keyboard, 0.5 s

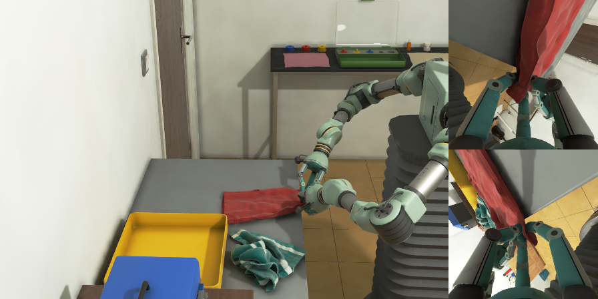R 264 1073 1804, -44 61 -66, 83 56 -4, 1, tips 0 -7 146, 11 7 148, -6 1 147. L 257 1075 1721, -29 62 73, -82 -55 14, 3, tips 0 9 148, 9 -5 149, -8 -3 148. Base. Camera 1891, -1 45 89, 100 2 0

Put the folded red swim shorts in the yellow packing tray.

R> a18 r40 w2 z39 L> a19 r40 w2 j1 z42
